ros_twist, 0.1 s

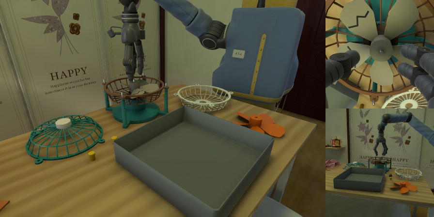R 719 -296 178, 0 0 -100, -89 -45 0, 58, tips 0 -41 177, 15 39 178, -15 39 178. Base. Camera 1295 236 384, -75 -51 -43, -56 83 -1

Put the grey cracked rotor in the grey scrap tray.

twist: {linear: {x: 0.000, y: 0.000, z: -0.052}, angular: {x: 0.00, y: 0.00, z: 0.00}}
gripper: {position: 0.058}
thumb: {thumb_x: 0.000, thumb_y: 0.000, thumb_z: 0.000}
index: {index_x: 0.000, index_y: 0.000, index_z: 0.000}
middle: {middle_x: 0.000, middle_y: 0.000, middle_z: 0.000}
cmd_vel: {linear: {x: 0.000, y: 0.000}, angular: {z: 0.00}}
